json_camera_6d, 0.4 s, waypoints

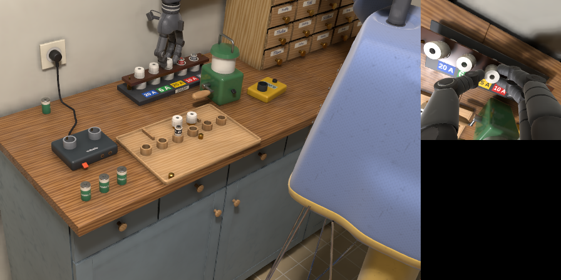R -148 -278 1890, -10 82 57, 44 -47 76, 23, tips 0 -24 176, 15 22 178, -15 23 178. Camera 1817, 9 -82 -57
{"arm": {"position": [-0.148, -0.278, 1.890], "rotation": [-0.890, -0.329, 0.315, 0.444, -0.474, 0.760], "gripper": 0.023, "thumb": [0.000, -0.024, 0.176], "index": [0.015, 0.022, 0.178], "middle": [-0.015, 0.023, 0.178]}}

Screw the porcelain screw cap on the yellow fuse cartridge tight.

{"arm": {"position": [-0.148, -0.279, 1.891], "rotation": [-0.280, -0.573, 0.770, 0.955, -0.082, 0.286], "gripper": 0.008, "thumb": [0.000, -0.007, 0.170], "index": [0.015, 0.009, 0.174], "middle": [-0.015, 0.009, 0.174]}}
